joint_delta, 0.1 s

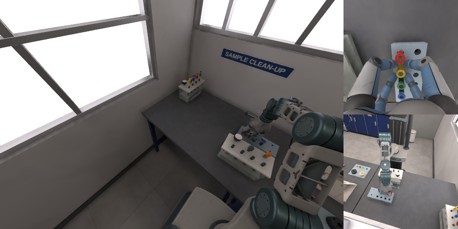R joints 13 -30 36 88 0 56 66, 641 94 73, 0 0 -100, 66 -75 0, 32, tips 0 -25 157, 25 0 157, 0 26 157, -25 0 157. Torso joints 584. Base. Camera -2 215 733, 49 44 -76, 67 -74 0

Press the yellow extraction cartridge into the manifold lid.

R501499501504500495500500t500500500i500500500m500500500r500500500 B500500500
